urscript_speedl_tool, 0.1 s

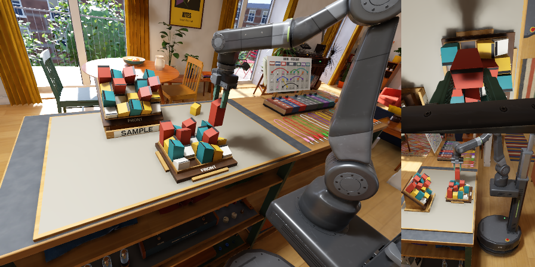R 114 282 727, 0 100 0, 49 0 -87, 44. Base. Camera 515, 7 51 85, 99 -14 0

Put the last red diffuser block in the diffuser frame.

speedl(in_tool([-0.001, -0.001, 0.178, 0.00, 0.00, 0.00]), a=5)
rq_move(179)
set_base([0.000, 0.000, 0.00])
